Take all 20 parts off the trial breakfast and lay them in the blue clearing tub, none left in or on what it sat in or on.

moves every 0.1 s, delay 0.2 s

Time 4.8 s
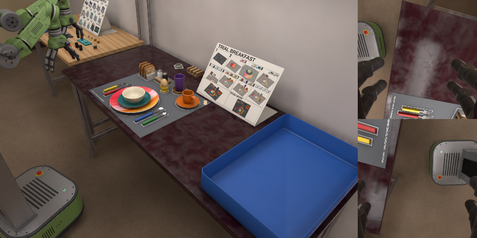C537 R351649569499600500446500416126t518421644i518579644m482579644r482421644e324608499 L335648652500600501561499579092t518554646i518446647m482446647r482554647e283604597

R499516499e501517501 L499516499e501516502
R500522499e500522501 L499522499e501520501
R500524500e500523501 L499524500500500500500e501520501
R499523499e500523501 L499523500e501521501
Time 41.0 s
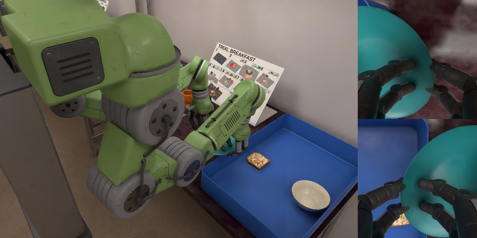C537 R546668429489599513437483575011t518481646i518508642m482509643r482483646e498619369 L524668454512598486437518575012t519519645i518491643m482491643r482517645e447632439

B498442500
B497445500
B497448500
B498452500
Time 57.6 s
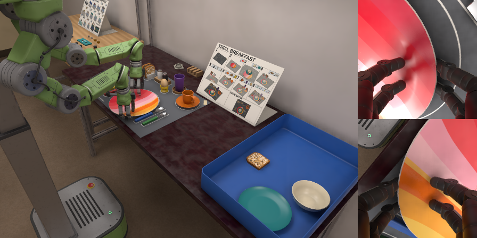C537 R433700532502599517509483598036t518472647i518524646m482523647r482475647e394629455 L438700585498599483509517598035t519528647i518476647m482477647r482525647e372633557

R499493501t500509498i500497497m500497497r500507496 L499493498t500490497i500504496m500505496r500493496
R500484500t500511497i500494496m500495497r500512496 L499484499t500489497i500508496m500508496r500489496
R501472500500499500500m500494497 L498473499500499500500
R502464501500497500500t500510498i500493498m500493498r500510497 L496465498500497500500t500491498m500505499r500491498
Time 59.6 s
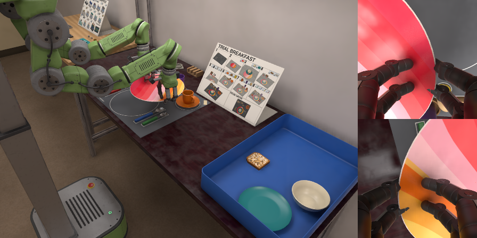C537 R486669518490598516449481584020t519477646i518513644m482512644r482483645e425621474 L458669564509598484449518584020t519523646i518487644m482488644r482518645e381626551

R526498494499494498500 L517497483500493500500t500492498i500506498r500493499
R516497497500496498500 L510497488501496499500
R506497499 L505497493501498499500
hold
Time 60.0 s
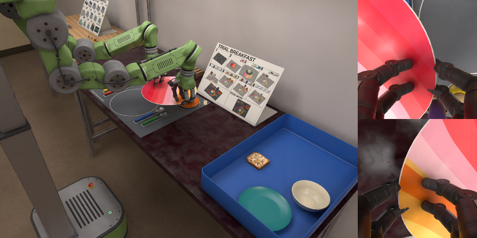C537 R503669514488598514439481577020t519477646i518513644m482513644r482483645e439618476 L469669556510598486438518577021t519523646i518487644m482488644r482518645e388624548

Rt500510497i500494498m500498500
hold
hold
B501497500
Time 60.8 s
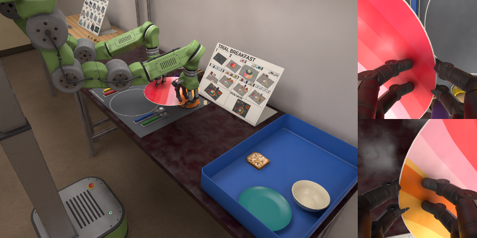C537 R506668513489598514437482576020t519478646i518513644m482513644r482484645e442617476 L471669554512598486437518576021t519524646i518487644m482489644r482519646e390624546

B510471500
B512466499
B514461500
B515458500
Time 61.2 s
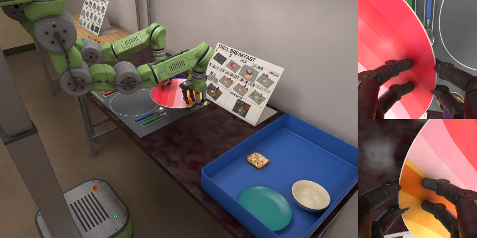C537 R515668507489598514437482576020t519478646i518513644m482513644r482484645e451617470 L481669548512598486437518576021t519524646i518487644m482489644r482519646e399624541

B516454500
B517450499
B518447500
B519445500
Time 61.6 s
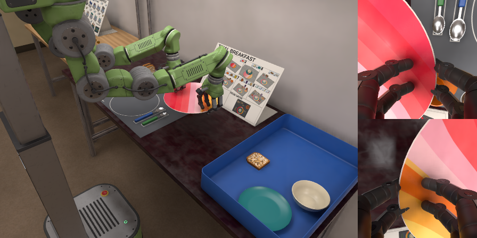C537 R532668497488598514437482576020t519478646i518513644m482513644r482484645e468617460 L498669538512598486437518576021t519524646i518487644m482489644r482519646e416624530

Rr500507499 B520443500
B521441499
B521439499
B521439500
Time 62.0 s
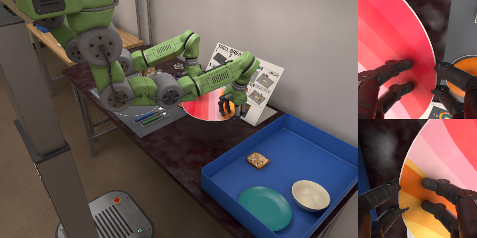C537 R554668483488598514438482576020t519478646i518513644m482513645r482484645e490617446 L520669524512598486437518576021t519524646i518487644m482489644r482519646e438624517

B522438500
B522439500
B521440499
B520441499
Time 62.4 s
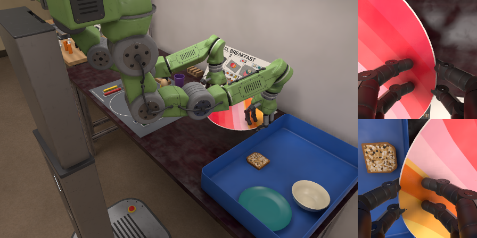C537 R579668468489598514438482576020t519478646i518513644m482513645r482483646e514617431 L545669509511598486437518576021t519524646i518487644m482489643r482519646e463624502

B520442500
B519445500
Rr500508497 B518448500
B517451500
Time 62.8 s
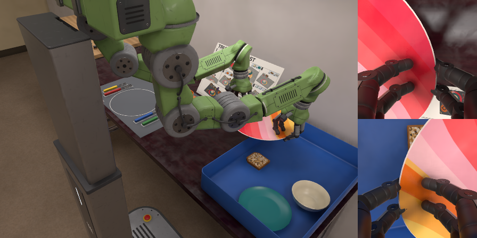C537 R603668453489598514438482576020t519478646i518513644m482513645r482483646e538617417 L568669495511598486437518576021t519524646i518487644m482489643r482519646e487624488

B516454500
B515458499
B513463499
B512467500
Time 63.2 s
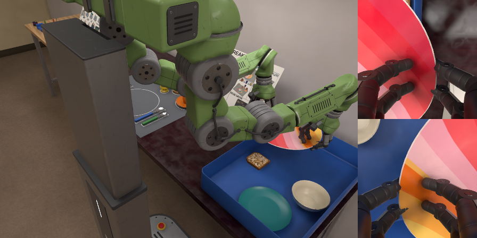C537 R623669441488598514438482576020t519478646i518513644m482513645r482484646e558617405 L589669482511598486437518576021t519524646i518487644m482489643r482519646e507624476

B510472500
B508477500
B506482500
B504487500
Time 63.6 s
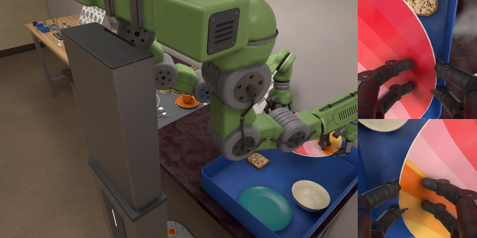C537 R637669433488598514438482576020t519478646i518513644m482513645r482484646e572617396 L602669474511598486437518576021t519524646i518487644m482489643r482519646e521624467

Li501506497m501504498r501492497 B502493500
hold
hold
R497506502 L499505499
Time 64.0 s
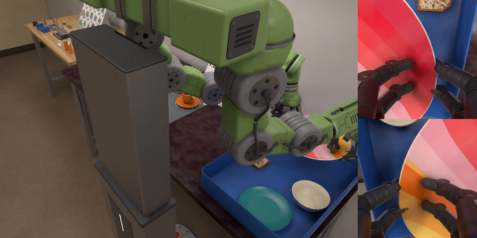C537 R642669429488598514438482576020t519478646i518513644m482513645r482484646e577617393 L608669471511598486437518576021t519524646i518487644m482489643r482519646e526624464

R498515500 L500514497
R499525499 L501524496
R499533500 L501530497
R498538501 L500535498
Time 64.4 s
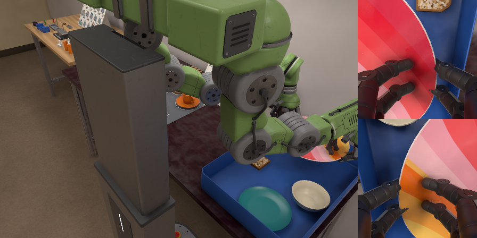C537 R641672429488598514438482576019t519478646i518513644m482513645r482484646e577619393 L607672471511598486437518576021t519523646i518487644m482489643r482518646e525625464

R497538501 L500537499
R497536502 L499535499
R497532502 L499531499
R497523501 L500522499t499491497m501503499r501493498
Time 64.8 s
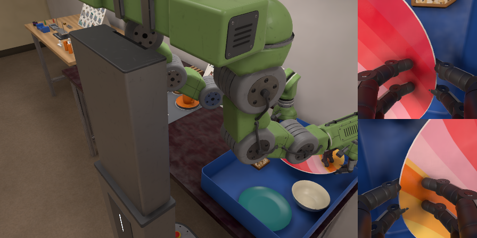C537 R642688429488598514438481576019t519478646i518513644m482513645r482484646e577625393 L607688470511598486437518576021t519523646i518487644m482489643r482518646e524628463

R497515501 L500514498
R498507501 L500505498
L500500499
hold
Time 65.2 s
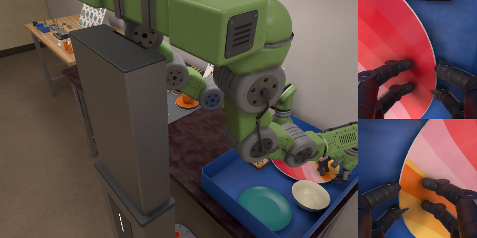C537 R642699429488598514438481576019t519478646i518513644m482513645r482484646e577628393 L607699470511598486437518576021t518523646i518487644m482489643r482518646e525629463

R497499502i501493497
Rt500507497i500495498r500505498 Lt500494498i501505498m501502499r501495498
Rt500502499i500498499m500499500r500502499 Lt500498500i500502500m500501500r500498500
Rt500499500i500501500m500501500r500499500 Lt500501500i500499500m500499500r500501500
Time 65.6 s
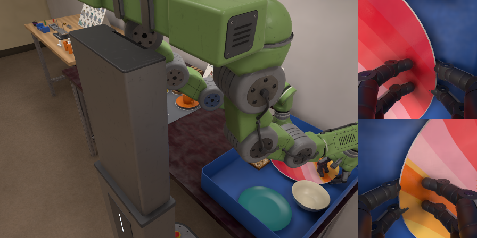C537 R642700429488598514438482576019t519478646i518513644m482513645r482484646e577628393 L607700470511598486437518576020t518523646i518487644m482489643r482518646e525629463

Rt500499500m500502500 Lt500501500i500498500m500498500r500501500
Rt500499500i500503501m500503500r500499500 Lt500502500i500497500m500497500r500502500
Rt500499500i500504501m500504501r500499500 Lt500502500i500497501r500502500
Rt500495500i500510501m500509501r500493500 Lt500505500i500492501m500491501r500507500
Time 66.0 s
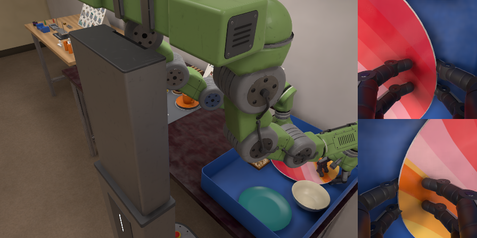C537 R642700429489598514438482576023t519475646i518514644m482514645r482481646e577628393 L607700470511598486437518576024t518525646i518486644m482488643r482521646e525629463

Rt500488500i500516502m500517501r500485500 Lt500512500i500484502m500482503r500515500
Rt500482500i500519502m500520501r500478499 Lt500517500i500481502m500479503r500520499
Rt500482500i500515502m500516501r500479499 Lt500517500i500484502m500483503r500516499
Rt500485500r500491500 Lt500513500m500490501r500506500
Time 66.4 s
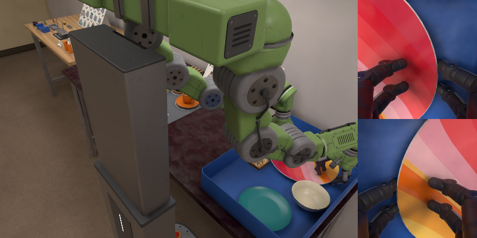C537 R641700429489598514438482576041t519468646i518525645m482525646r482472647e576628393 L608700470511598486438518576042t518533646i518475645m482476645r482530647e525629463

Ri500504500r500500501
Rt500498500i500502500r500502501 Li500498500r500497501
R500500499t500504500r500504500 L498499501t500502500m500498500
R500497498 L497497502t500496501m500499500
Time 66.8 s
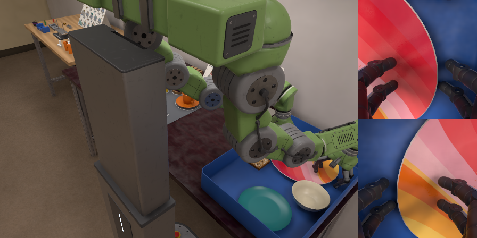C537 R641699429489599514438483576067t519453646i518537647m482537647r482459647e576628393 L608699470511598487437517576067t518546646i518463647m482463646r482540646e525629463

R499489499t500506501 L497489502r500499500
R499479500t500505501 L498478501t500495500
R498468500t500504500i500495499m500495499r500506499 L498466500t500495500
R498459500i500501500m500501500r500500501 L498457500t500498500i500504500m500504500r500496500
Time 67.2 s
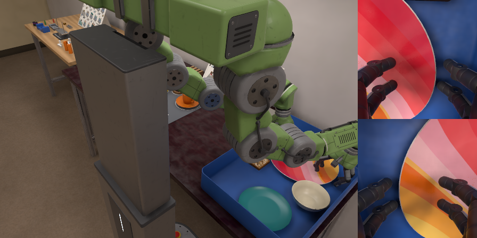C537 R642696429489598514438483576062t519459647i518537647m482537647r482462646e576628393 L607696470511598487438517576064t518543647i518462647m482462646r482538647e524629463

R498453501i500501500r500499500 L497451501t500494500i500509499m500509499r500490499
R497452504499499500500 L493452502500501501500t500499500i500501500m500501500r500499500
R492459515497499499500r500499500 L481461508501503502500t500499500i500497500m500497500r500503500
R486467528496500498500 L467473514502504503500
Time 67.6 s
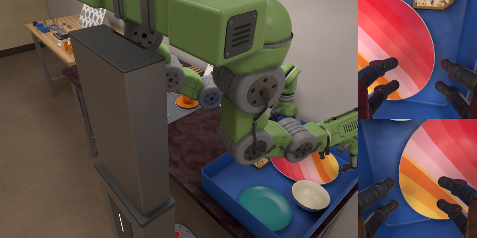C537 R642678429490599514438483576059t519462646i518537647m482537647r482463647e576623393 L606677471512598487438518576055t518538647i518467646m482467646r482533646e524628463

R480479538494500497500 L457486518502505503500
R478488543494500495500 L452495520503506503500m500498500
R478492542494500495500 L451500520503506503500i500499500
R480494537495500496500 L452500519503505503500
